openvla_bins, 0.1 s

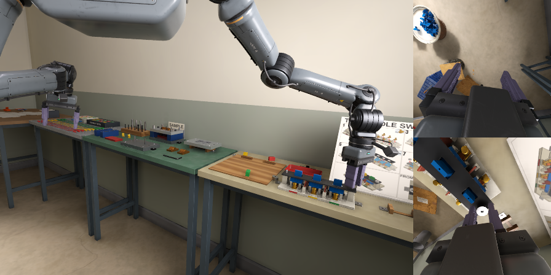R 487 149 712, -5 98 21, 88 -6 47, 29. L -598 -56 879, -26 92 29, 89 11 44, 94. Base. Camera 334, 5 -98 -21

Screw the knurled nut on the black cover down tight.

128 128 128 130 91 120 79 128 128 128 128 128 128 255 128 128 128
